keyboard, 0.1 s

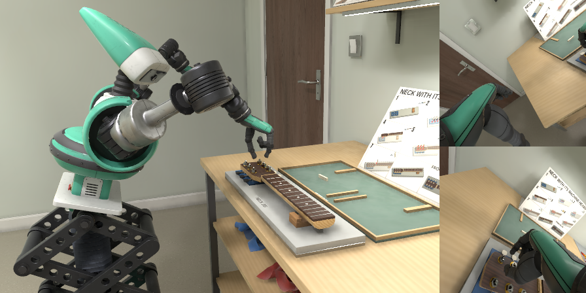R 113 346 1242, 0 100 -1, 99 0 15, 12, tips 15 27 124, 16 66 125, 7 43 73, -10 41 65, -21 39 59. L -83 209 1537, 0 100 0, -97 0 -26, 96, tips 15 12 123, 21 -106 124, 4 -106 125, -13 -107 122, -28 -104 102. Base. Camera 432, -1 25 97, 100 5 0

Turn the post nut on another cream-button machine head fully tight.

R> s2 q11 middle -1 1 1 ring 0 -1 1
